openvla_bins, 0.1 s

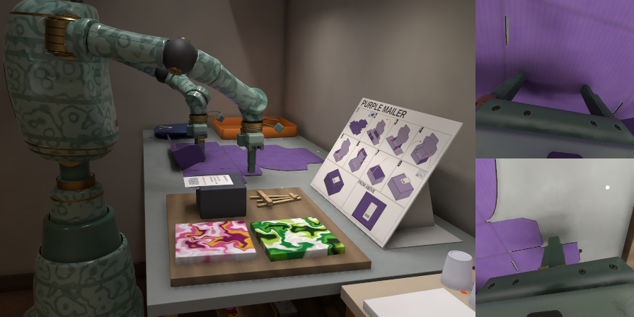R 43 32 1353, -1 96 26, 22 26 -94, 0. L -142 -14 1595, 0 96 26, 21 26 -94, 109. Base. Camera 1237, 1 -97 -26

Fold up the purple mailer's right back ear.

128 132 129 128 128 128 0 128 128 128 128 128 128 255 128 128 128
